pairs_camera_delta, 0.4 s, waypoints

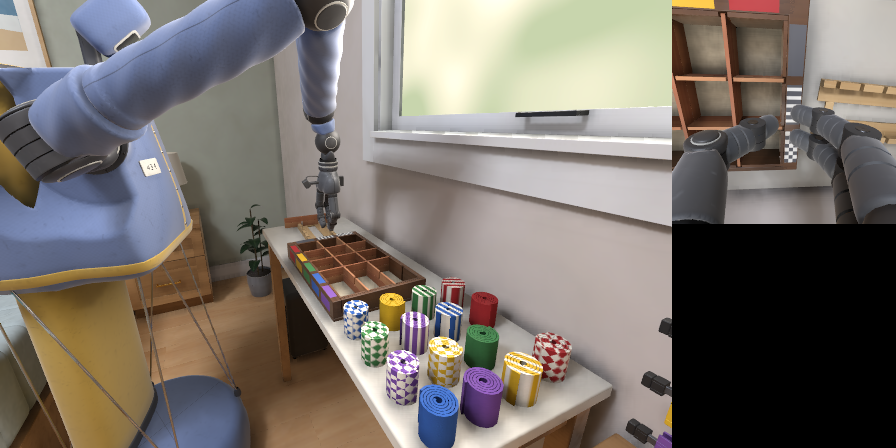R -23 -4 1059, 1 93 37, -36 -35 87, 12, tips 0 -18 176, 15 17 178, -15 17 178. Base. Camera 434, -3 -95 -31

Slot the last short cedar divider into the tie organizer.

position x=-51 y=-40 z=+128 rotation rx=+0.0 ry=+1.1 rz=+0.4 grip=-1 thumb thumb_x=+0 thumb_y=+1 thumb_z=+0 index index_x=+0 index_y=+0 index_z=+0 middle middle_x=+0 middle_y=+0 middle_z=+0 | base forward=+0 left=+0 turn_left=+0.0
